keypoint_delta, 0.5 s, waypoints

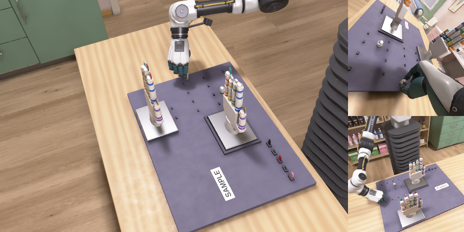R -41 902 970, 0 100 0, -9 0 -100, 3, tips 15 34 124, 16 60 125, 6 44 73, -10 40 64, -21 39 58. Base. Camera 1783, -7 76 65, 100 9 0

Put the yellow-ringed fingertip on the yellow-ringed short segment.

R508455498500500497496500507t502519493i503481493m500500494r500500494l500500495 B500501500
